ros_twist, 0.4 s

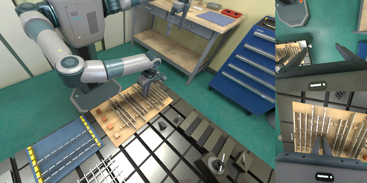R 624 60 58, 0 0 -100, -4 -100 0, 13. L 480 449 300, 0 0 -100, 0 100 0, 128. Base. Camera 907 -340 662, -42 48 -77, 69 72 8

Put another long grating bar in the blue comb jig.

right_twist: {linear: {x: 0.001, y: 0.002, z: -0.039}, angular: {x: 0.00, y: 0.00, z: 0.00}}
right_gripper: {position: 0.013}
left_twist: {linear: {x: 0.000, y: 0.000, z: 0.000}, angular: {x: 0.00, y: 0.00, z: 0.00}}
left_gripper: {position: 0.128}
cmd_vel: {linear: {x: 0.000, y: 0.000}, angular: {z: 0.000}}
